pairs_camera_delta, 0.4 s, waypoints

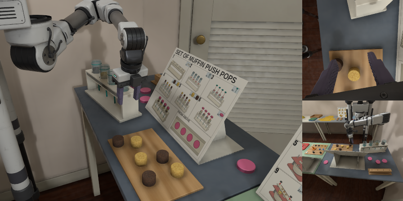R -81 -7 892, -12 79 60, 82 -26 52, 53. Base. Camera 550, 0 -89 -45

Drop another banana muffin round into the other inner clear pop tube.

position x=+30 y=+116 z=-27 rotation rx=-0.5 ry=+0.2 rz=+0.2 | base forward=+0 left=+0 turn_left=+0.0
